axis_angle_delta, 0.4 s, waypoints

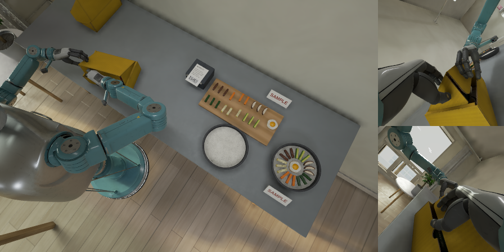R 429 38 110, 20 52 -83, 24 79 56, 34, tips 15 22 124, 21 72 126, 5 70 125. L 491 123 137, 14 -70 -70, -37 62 -70, 34, tips 15 -24 125, 20 -72 125, 4 -72 125. Base. Camera 109 -642 1066, 24 13 -96, 33 -94 -5

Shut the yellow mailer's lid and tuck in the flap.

right position: -0.4 -0.1 -0.8; rotation: -0.25 -0.23 -0.94 0.4; gripper: 3.5; thumb: 0.0 0.0 0.0; index: 0.0 -0.1 -0.1; middle: -0.1 0.1 0.0
left position: -0.7 0.2 -2.0; rotation: 0.72 -0.63 -0.31 14.3; gripper: 3.3; thumb: 0.0 0.1 0.0; index: 0.0 0.3 -0.1; middle: 0.0 0.0 0.0
base: 0.0 0.0 0.0
